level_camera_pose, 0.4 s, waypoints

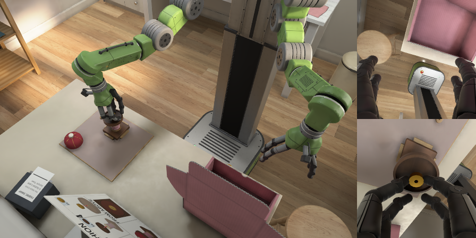R -255 858 717, 22 98 -4, 18 0 98, 20, tips 18 -18 147, 18 18 148, -18 16 147, -18 -15 147. L 332 759 440, -14 99 -7, -94 -11 32, 126, tips 18 74 147, 18 -74 147, -18 -74 147, -18 74 147. Base. Camera 974, 0 78 63, 100 1 0
R436714429522598496518500598020t500500500i500500500m500500500r500500500 L583690360486599493406489532126t500500500i500500500m500500500r500500500 B500500500

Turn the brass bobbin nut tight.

R436715429522598496522500598003t500514493i500479490m500481491r500518491
